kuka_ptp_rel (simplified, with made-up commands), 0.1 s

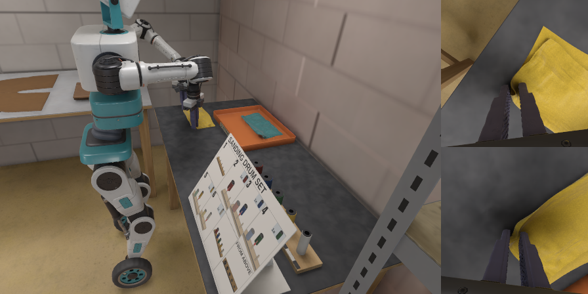R joints 90 -8 -116 81 92 -62 -48, 393 100 14, 4 4 -100, 67 74 5, 15. L joints 95 67 -124 114 -102 59 -83, 385 323 14, 4 -3 -100, 74 -67 5, 15. Torso joints 389. Base. Camera 124 -1129 714, 27 79 -55, 96 -29 5

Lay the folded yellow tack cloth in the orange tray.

R: PTP_REL {A1 -0.25, A2 -0.44, A3 0.13, A4 -0.98, A5 0.20, A6 -0.21, A7 -0.54}
R: GRIP(7.9)
L: PTP_REL {A1 -0.06, A2 -0.45, A3 0.09, A4 0.13, A5 -0.49, A6 0.01, A7 0.90}
L: GRIP(8.0)
